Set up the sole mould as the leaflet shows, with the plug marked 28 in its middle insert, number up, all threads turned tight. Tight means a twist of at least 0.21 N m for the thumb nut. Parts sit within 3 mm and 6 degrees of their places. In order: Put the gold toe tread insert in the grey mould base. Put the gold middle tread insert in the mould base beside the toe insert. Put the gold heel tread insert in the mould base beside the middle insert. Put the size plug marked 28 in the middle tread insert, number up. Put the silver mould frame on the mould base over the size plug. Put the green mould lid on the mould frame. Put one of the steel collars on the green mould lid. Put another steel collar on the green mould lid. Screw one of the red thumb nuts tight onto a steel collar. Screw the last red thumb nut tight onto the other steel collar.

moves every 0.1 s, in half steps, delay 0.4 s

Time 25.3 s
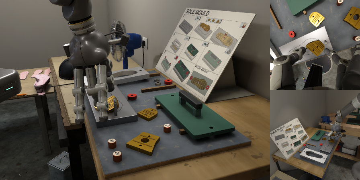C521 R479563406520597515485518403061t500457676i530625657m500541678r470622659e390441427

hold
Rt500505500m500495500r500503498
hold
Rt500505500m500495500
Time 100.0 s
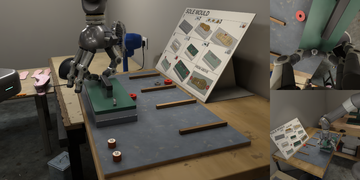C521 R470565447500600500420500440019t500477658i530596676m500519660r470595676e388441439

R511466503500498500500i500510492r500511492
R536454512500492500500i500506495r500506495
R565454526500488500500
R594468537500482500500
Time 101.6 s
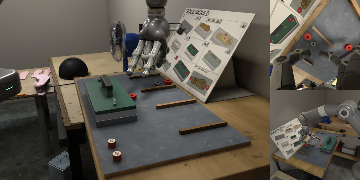C521 R519566466499600500447499415024t500475658i530625657m500522660r470623659e427466452

hold
hold
R500500500
R500506500
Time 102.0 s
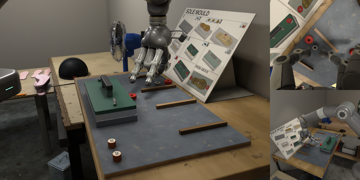C521 R520569466500600500447500415024t500475658i530625657m500522660r470623659e428467453

R500516500
R500524500
R500528500
R499526498
R499522498
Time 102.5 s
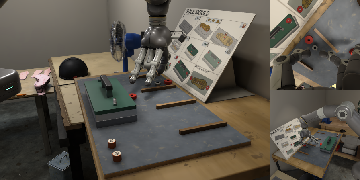C521 R520570466500600500447500415024t500475658i530625657m500522660r470623659e428467453

R500514500
R500508500
R500504500
hold
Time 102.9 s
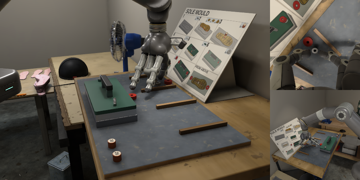C521 R519576466500600500447500415024t500475658i530625657m500522660r470623659e429469453

hold
hold
Rt500505500m500495500r500502498
hold
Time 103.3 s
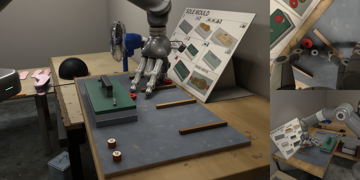C521 R520578466500600500447500415024t500475658i530625657m500522660r470623659e430469453

Rt500505500m500495500
Rt500504500m500494500
Rt500499500m500498500
Rt500501498i500499501m500495497r500502498
Ri500497503r500499500
Rt500504498i500495504m500494497r500498502
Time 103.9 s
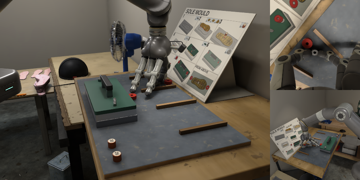C521 R520577466500600500447500415014t500480658i530625657m500517661r470622659e430469453

Ri500495504m500496499r500498501
hold
Ri500495504m500495498r500500499
R499492498i500493505r500502499
R499474498500498500500
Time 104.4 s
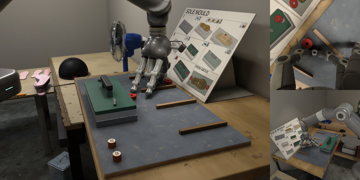C521 R520577466500600500447500415013t500479658i530620661m500516660r470618663e430469453

R495450491500486500500
R488428479500464500500t500504498i500497502m500494498r500501499
R482424464500446500500t500505498i500496502m500493497r500499501
R477438449500436500500i500495503m500492497r500497502
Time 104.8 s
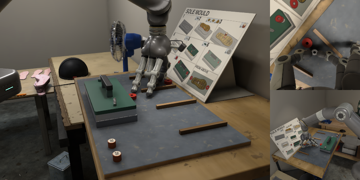C521 R519575466500600500447500415013t500480658i530614666m500516660r470616665e429468453

R471456438501430502500t500506497i500495503m500491496r500496503
R467468431501428502500i500495503m500490495
R465480428500430500500t500507497i500495503m500489495r500495503
R464488426500430500500t500508496i500495503m500488494r500495503
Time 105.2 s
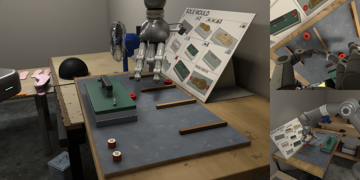C521 R516560459500600500482500402013t500480658i530609668m500516660r470616665e422460446

R464494426498428501500i500495503r500495503
R466498425498428501500t500509495i500494503m500487493r500493504
R464500426501428502500i500494503r500492504
R463500424501428502500i500495502r500493504
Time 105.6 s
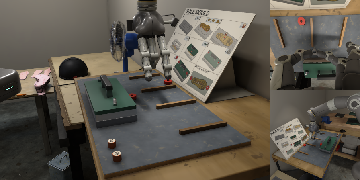C521 R508555443501600500535500407012t500480658i530604672m500516661r470610669e415453436

R463500424498430501500r500493503
R463500424498430501500i500498501r500493503
R464500426501428502500
R463500424501428502500
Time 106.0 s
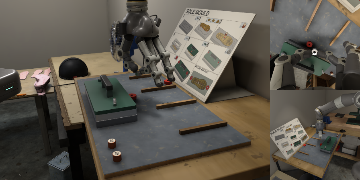C521 R500555426500600501580500439012t500480658i530597675m500516661r470602673e408449428

R464504426498440501500
R465506428498458501500
R474508444500474500500
R483514466
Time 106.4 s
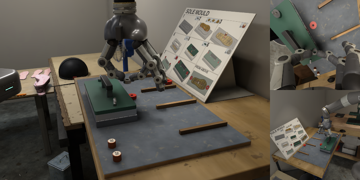C521 R492555410500600501599500490012t500480658i530596676m500516661r470595676e402446421

R492512486
R498506496498500501500
hold
hold
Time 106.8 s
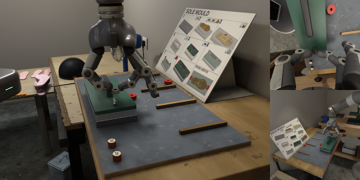C521 R486557398500600501599500512012t500480658i530595676m500516661r470595676e399445417

R501506502
R501510502
R500512500
R500510500
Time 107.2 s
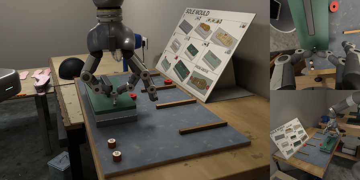C521 R486558397500600500599500512012t500480658i530595676m500516661r470595676e400446417

hold
hold
hold
R500510500
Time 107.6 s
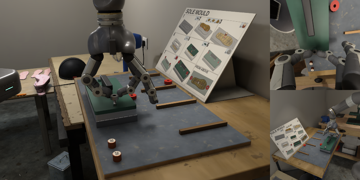C521 R486561397500600500599500512012t500480658i530595676m500516661r470595676e401446417

R500518500
R500520500
R500514500
R499510498
R500506500
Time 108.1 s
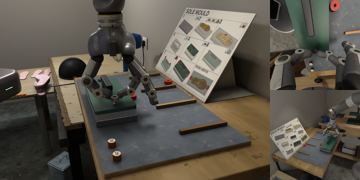C521 R486562397500600500599500512012t500480658i530595676m500516661r470595676e402447417

hold
hold
R498500501t500505498m500493497
Rt500501500m500499500
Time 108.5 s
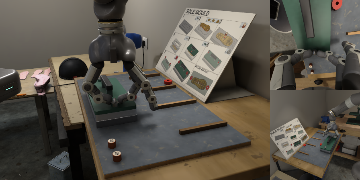C521 R486565397500600500599500512012t500480658i530595676m500516660r470595676e403447416

R500498500t500498500m500501500
Rt500497500m500503500
R500498500t500495500m500505500
Ri500512494m500506500r500512494
Ri500517491r500517491
Rt500499499i500517490r500517490
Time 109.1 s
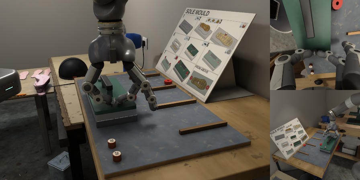C521 R486565397500600500599500512013t500479659i530595676m500516661r470595676e402447416

R500496500t500498499i500516489m500503499r500516489
R501482502500498500500t500494500i500513490m500507500r500513490
R502466508500490500500t500494500i500510492m500506500r500510492
R507456526500468500500i500506495r500506495
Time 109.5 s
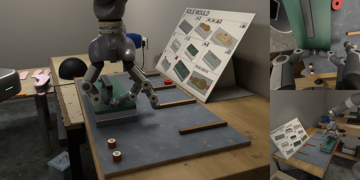C521 R486565397500600500599500512023t500475658i530608670m500522661r470607670e402447416

R511454544500446500500r500504497
R515466556500434500500
R518480561500430500500i500501499
R519492567500428500500
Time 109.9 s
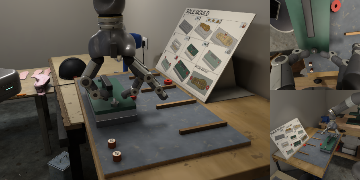C521 R487559399500600500598500518033t500471658i530622659m500527660r470622659e400446418

R517498568500428500500
R519504567501430502500
R520512565501430502500
R518526561500430500500
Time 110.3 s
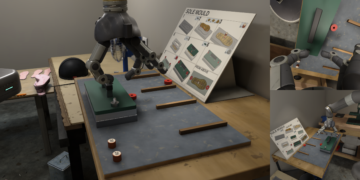C521 R490553411500600500577500564036t500469658i530624657m500528660r470625657e399445419

R514536554502430499500
R509550541502436499500
R507560526500448500500
R503550514500470500500
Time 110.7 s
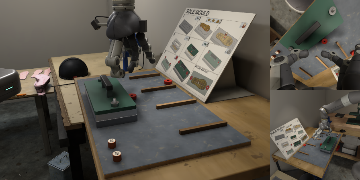C521 R494555426499600500532500595036t500469658i530625657m500528660r470625657e404447420

R501534506502490499500
R500516500
hold
hold
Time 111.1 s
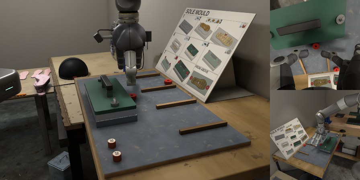C521 R496566434499600500488500599036t500469658i530625657m500528660r470625657e411451419

hold
R498510501t500499500m500502500
R498520501499500498500
R500526500
